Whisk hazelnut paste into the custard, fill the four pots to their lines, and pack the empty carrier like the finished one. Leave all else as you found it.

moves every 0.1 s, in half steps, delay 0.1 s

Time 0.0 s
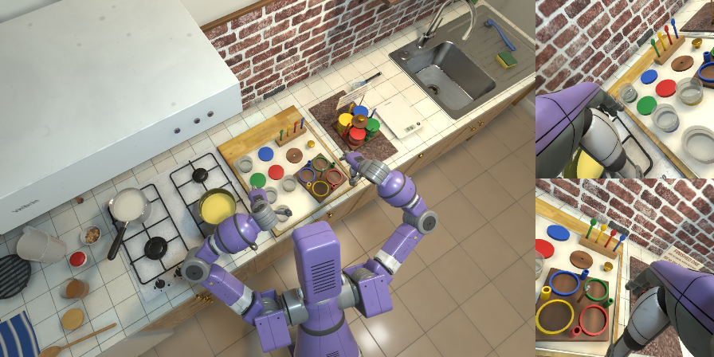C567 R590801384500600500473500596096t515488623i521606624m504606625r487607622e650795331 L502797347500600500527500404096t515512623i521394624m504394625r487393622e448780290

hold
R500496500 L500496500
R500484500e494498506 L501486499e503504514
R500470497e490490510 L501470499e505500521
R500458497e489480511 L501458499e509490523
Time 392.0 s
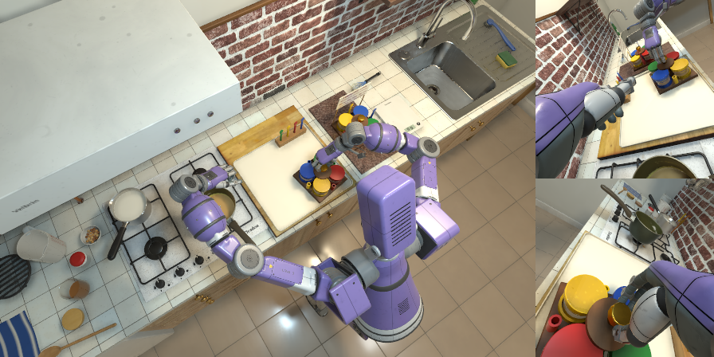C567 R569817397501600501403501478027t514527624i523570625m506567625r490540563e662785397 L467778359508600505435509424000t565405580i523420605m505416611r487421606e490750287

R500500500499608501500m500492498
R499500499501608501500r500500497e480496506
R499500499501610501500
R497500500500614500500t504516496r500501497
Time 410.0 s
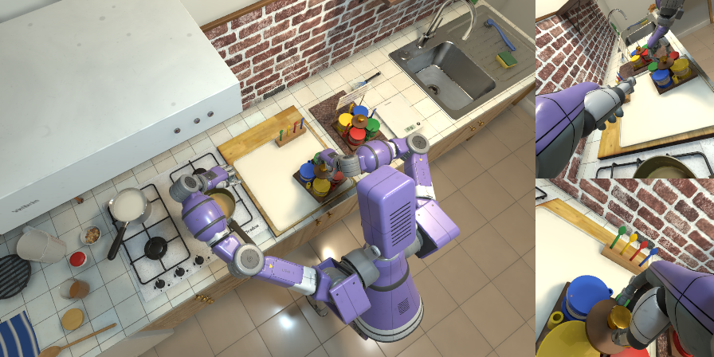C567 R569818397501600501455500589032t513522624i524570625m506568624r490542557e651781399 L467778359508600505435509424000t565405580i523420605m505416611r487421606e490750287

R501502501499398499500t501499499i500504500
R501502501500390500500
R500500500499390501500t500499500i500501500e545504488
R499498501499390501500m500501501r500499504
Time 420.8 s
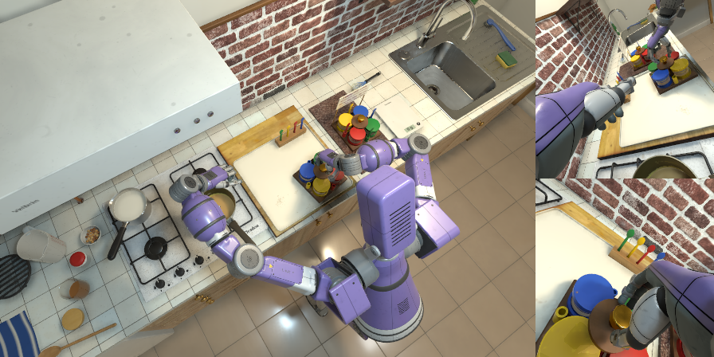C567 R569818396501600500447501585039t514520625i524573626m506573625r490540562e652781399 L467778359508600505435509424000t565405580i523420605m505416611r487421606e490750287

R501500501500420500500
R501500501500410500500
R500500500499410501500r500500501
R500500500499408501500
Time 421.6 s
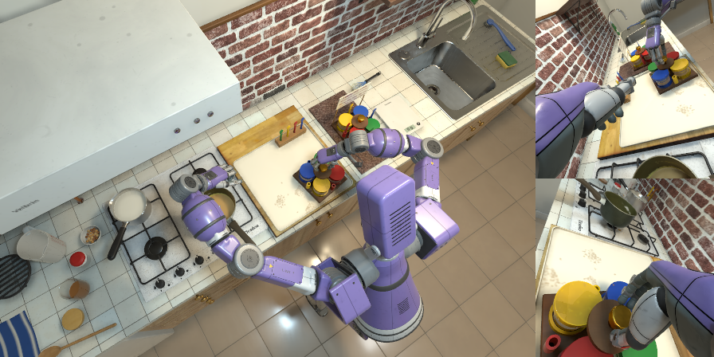C567 R569818396500600500400500497039t515520624i524573626m507574625r490540566e665785396 L467778359508600505435509424000t565405580i523420605m505416611r487421606e490750287

hold
hold
Rt500505500i500495500m500496500
Rt500510500i500494500m500490500
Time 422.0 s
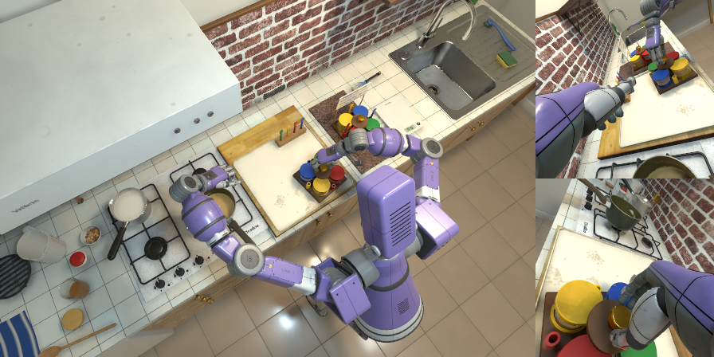C567 R569818396500600500400500494039t515520624i524573626m507574625r490540566e665785396 L467778359508600505435509424000t565405580i523420605m505416611r487421606e490750287

Rt500505500i500494500
Rt500499500i500494500m500495500
Rt501505499i500497499m500499499
Rt502516496i499494498m499495497r500500498
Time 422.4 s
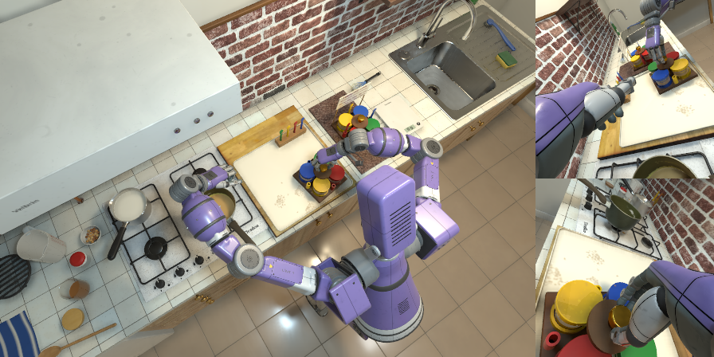C567 R568818396500600500400500494030t515522625i524567626m507567626r490540566e665785396 L467778359508600505435509424000t565405580i523420605m505416611r487421606e490750287

Rt502527492i498490497m499491496r500500497
Rt503529491i498488497m499489496
Rr500500497
Rt503526492i499487496r500500497
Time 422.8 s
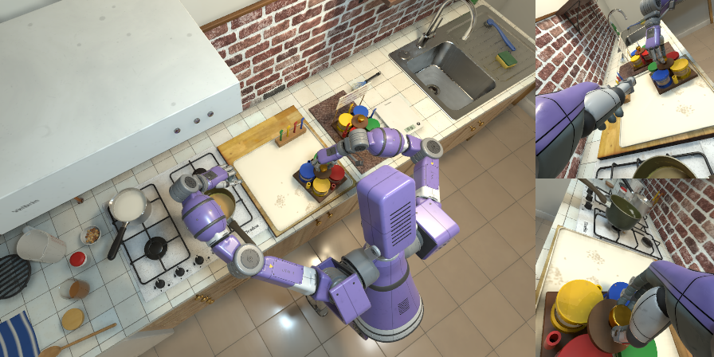C567 R569818396500600500400500494027t515525624i524567626m506567625r490540563e665785396 L467778359508600505435509424000t565405580i523420605m505416611r487421606e490750287

hold
Rr500500497
hold
R500500500500504500500r500501497
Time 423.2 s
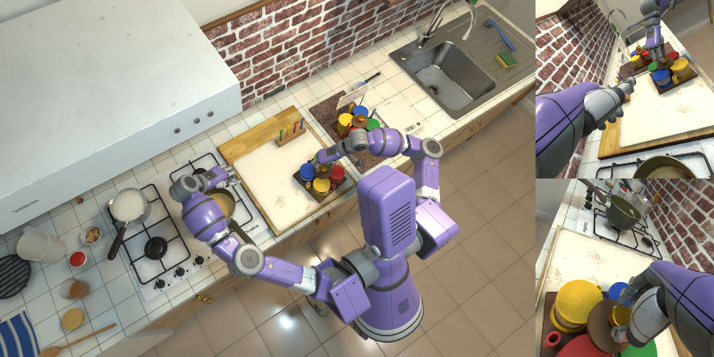C567 R569818396500600500400500494027t515525624i524567625m506566625r490540560e665785396 L467778359508600505435509424000t565405580i523420605m505416611r487421606e490750287

R500500500500512500500
R500500500500520500500e507490498
R500498500500524500500r500501498
R500498500500524500500
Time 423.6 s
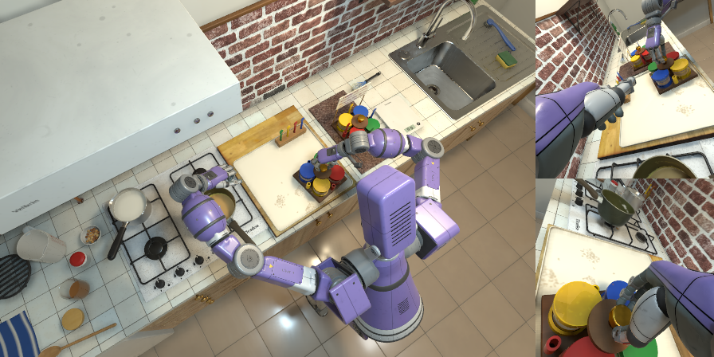C567 R569818396500600500400500504026t513525624i525566625m506567625r490541558e665784396 L467778359508600505435509424000t565405580i523420605m505416611r487421606e490750287

R500500500500524500500
R501500501500524500500t507526492m500489496r500502499
R501498501500524500500
R501498501500524500500
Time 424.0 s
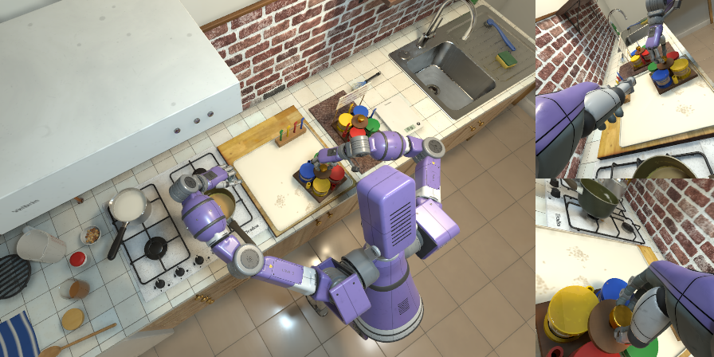C567 R569818396500600500402500521026t511526624i525566625m506567625r490543556e666784396 L467778359508600505435509424000t565405580i523420605m505416611r487421606e490750287

R499500501500524500500t509526492
R500500500500526500500
R500498500500526500500
R500500500500522500500t510526491i496488496
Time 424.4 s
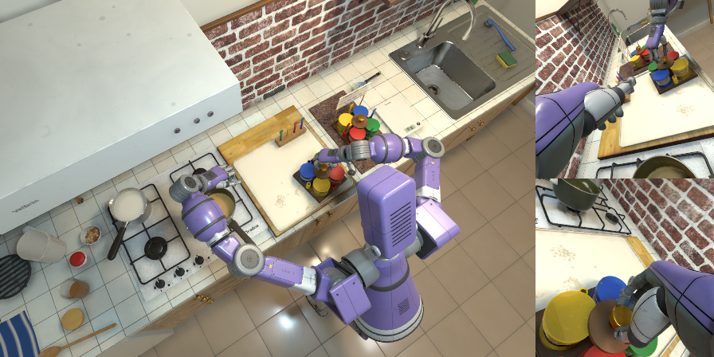C567 R569818396500600500408500538026t511526624i525566625m506567625r490544555e665783396 L467778359508600505435509424000t565405580i523420605m505416611r487421606e490750287

R500500500500516500500
R501498501500512500500
R500498503499510499500t511526491m500488495
R499500501499508499500
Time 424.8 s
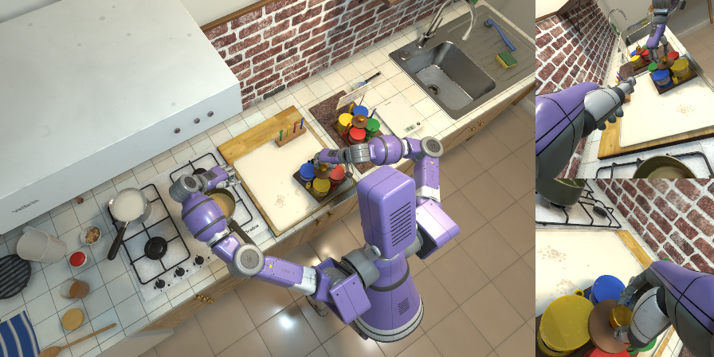C567 R569818396500600500412500548026t511526624i524567625m506567625r490544555e664783396 L467778359508600505435509424000t565405580i523420605m505416611r487421606e490750287

R500500500500508500500
R500498500500510500500
R500498500501510499500t512527491
R500500500501510499500
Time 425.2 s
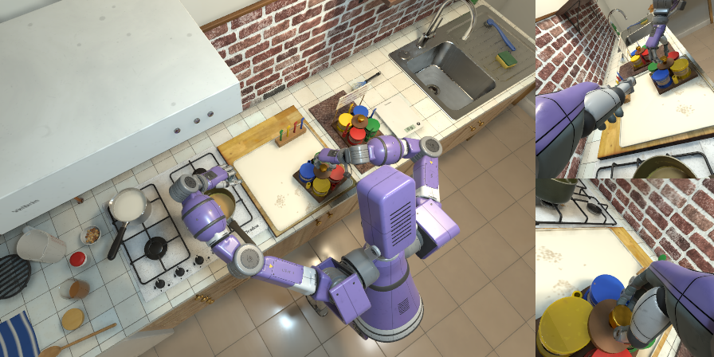C567 R569818396500600500415500552026t512525624i524567625m506567625r490544555e663783396 L467778359508600505435509424000t565405580i523420605m505416611r487421606e490750287

R500500500500510500500
R500498500500510500500
R500498500500510500500
R500500500500508500500e496492501
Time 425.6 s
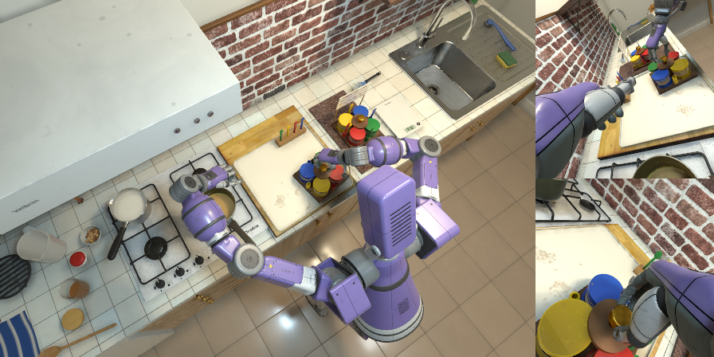C567 R569818396500600500418500557026t513525624i524567625m506567625r490544555e662783397 L467778359508600505435509424000t565405580i523420605m505416611r487421606e490750287

R500500500500510500500
R500498500500510500500
R500498500500510500500
R500500500500510500500t513527491i497487496
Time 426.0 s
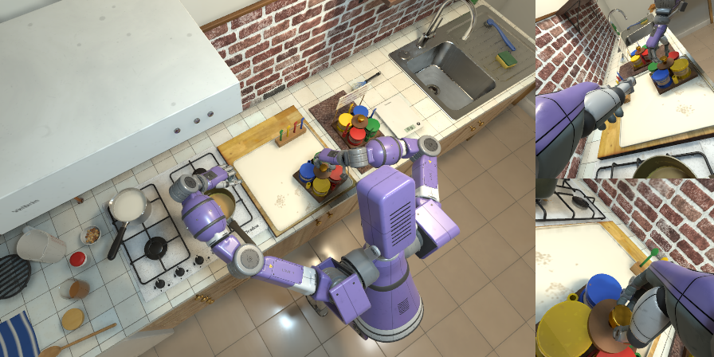C567 R569818396500600500421500562026t512525624i524567625m506567625r490544555e662782397 L467778359508600505435509424000t565405580i523420605m505416611r487421606e490750287

R500500500500510500500
R500500500499510499500
R500500500499510499500
R500500500500510500500
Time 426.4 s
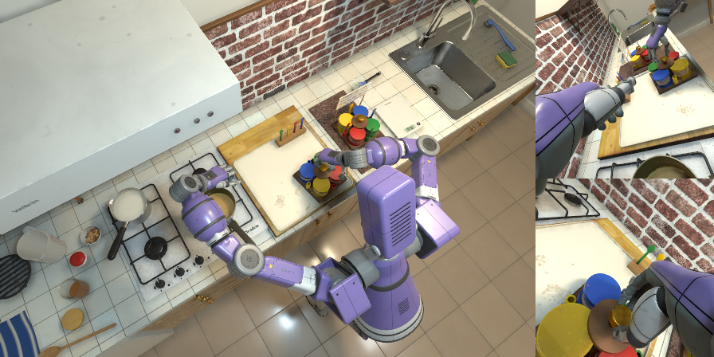C567 R569818396500600500425500566027t513525624i524567625m506567625r490544555e661782397 L467778359508600505435509424000t565405580i523420605m505416611r487421606e490750287

R500498500500510500500
R500500500500510500500
R500500500500510500500
R500500500500510500500
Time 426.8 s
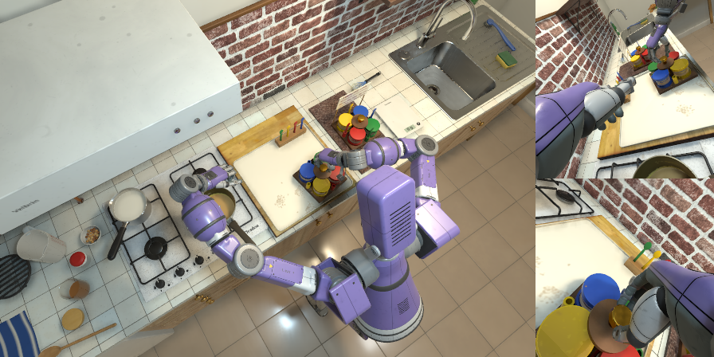C567 R569818396500600500430500571027t513525624i524567625m506567625r490544555e659782398 L467778359508600505435509424000t565405580i523420605m505416611r487421606e490750287

R500500500500510500500
R500500500501510499500
R500500500501510499500t514527491i498486496
R500498500499510499500
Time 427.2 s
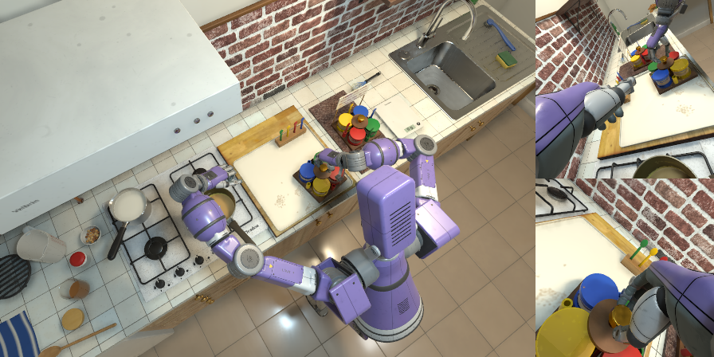C567 R569818396500600500433500574027t513525624i524567625m506567625r490544555e658782398 L467778359508600505435509424000t565405580i523420605m505416611r487421606e490750287

R500500500499510499500
R500500500500510500500
R500500500500510500500
R499500499500512500500
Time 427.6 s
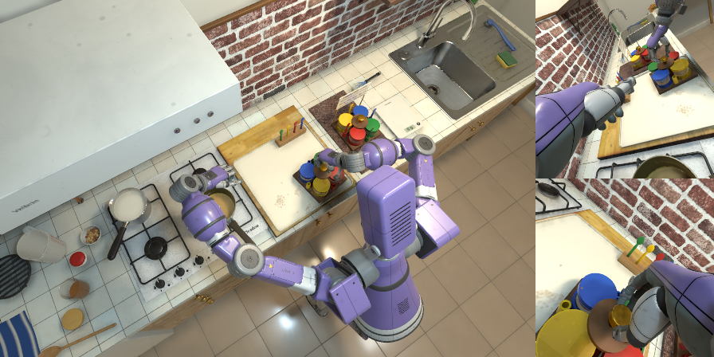C567 R569818396500600500437500578026t513525624i524567625m507567625r490544555e657782398 L467778359508600505435509424000t565405580i523420605m505416611r487421606e490750287

R499500499500512500500
R500500500500498500500
hold
Rt515527491
